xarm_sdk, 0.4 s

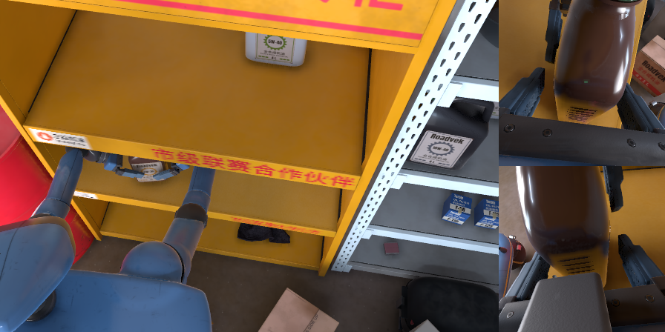R 651 -186 615, 5 88 -47, 100 -6 0, 94. L 655 -127 638, -5 -83 -56, -100 6 0, 93. Camera -272 -363 2186, 48 -8 -87, -15 -99 1
right.set_servo_cartesian([650.8, -185.7, 614.8, -179.6, -61.7, 86.3])
right.set_gripper_position(847)
left.set_servo_cartesian([655.0, -126.7, 637.5, 179.7, -55.9, -93.0])
left.set_gripper_position(845)

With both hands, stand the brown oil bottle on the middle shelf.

right.set_servo_cartesian([651.0, -189.6, 614.8, -179.7, -60.8, 85.3])
right.set_gripper_position(846)
left.set_servo_cartesian([655.4, -124.4, 637.8, 179.8, -55.9, -92.0])
left.set_gripper_position(850)
